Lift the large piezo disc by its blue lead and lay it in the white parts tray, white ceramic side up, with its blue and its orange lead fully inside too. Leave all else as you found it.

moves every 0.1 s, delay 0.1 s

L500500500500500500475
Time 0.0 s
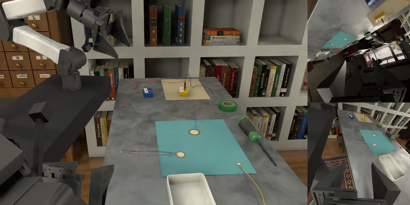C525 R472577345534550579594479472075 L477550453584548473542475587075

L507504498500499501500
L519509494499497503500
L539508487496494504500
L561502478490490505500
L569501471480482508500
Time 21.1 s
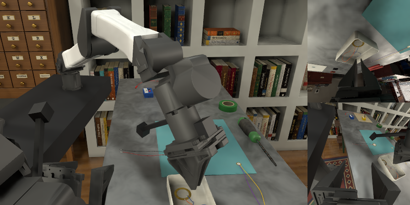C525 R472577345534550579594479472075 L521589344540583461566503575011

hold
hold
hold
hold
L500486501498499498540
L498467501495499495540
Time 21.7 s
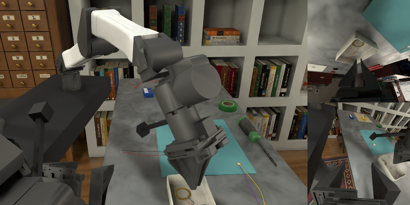C525 R472577345534550579594479472075 L521589344540583461566503575011

L495449504493498492540
L493430505490498490533
L498415501486498486500
L501414496484498485500
L501430495486498487500
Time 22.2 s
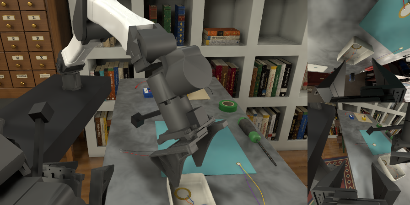C525 R472577345534550579594479472075 L518583348541583462565502576075

L500453497490498491500
L500475499
L499490501
hold
L499492500498499498500
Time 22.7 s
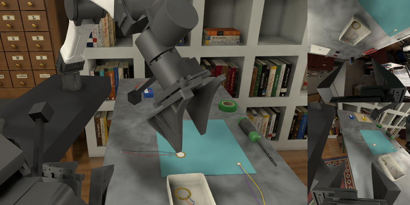C525 R472577345534550579594479472075 L518566347550573453565504576075

hold
hold
hold
hold
L500487499
hold
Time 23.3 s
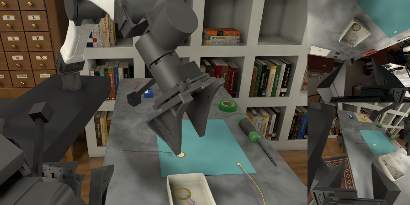C525 R472577345534550579594479472075 L518567348549574454565504576075

hold
hold
hold
hold
hold
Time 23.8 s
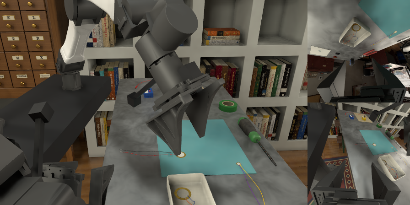C525 R472577345534550579594479472075 L518567348549574454565504576075

hold
hold
hold
hold
hold
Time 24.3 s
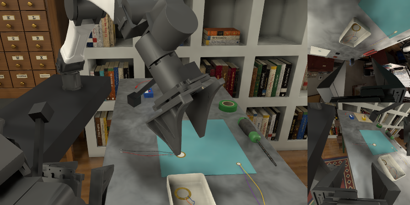C525 R472577345534550579594479472075 L518567348549574454565504576075

hold
hold
hold
hold
hold
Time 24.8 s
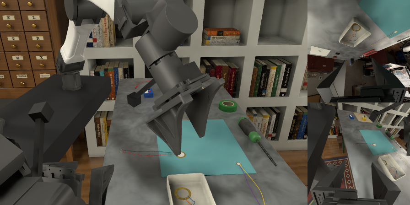C525 R472577345534550579594479472075 L518567348549574454565504576075

hold
hold
hold
hold
hold
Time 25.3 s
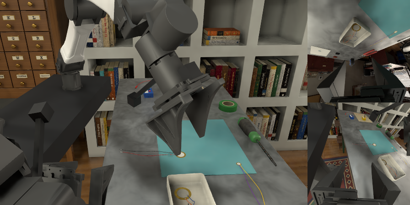C525 R472577345534550579594479472075 L518567348549574454565504576075

hold
hold
hold
hold
hold
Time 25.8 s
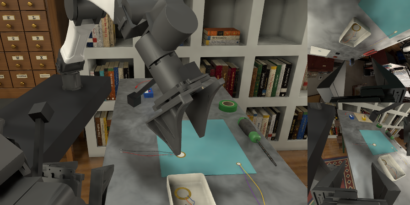C525 R472577345534550579594479472075 L518567348549574454565504576075

hold
hold
hold
hold
hold
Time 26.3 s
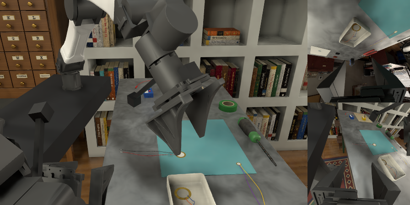C525 R472577345534550579594479472075 L518567348549574454565504576075

hold
hold
hold
hold
hold
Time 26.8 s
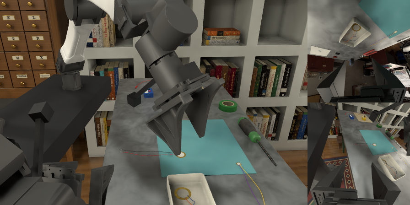C525 R472577345534550579594479472075 L518567348549574454565504576075

done
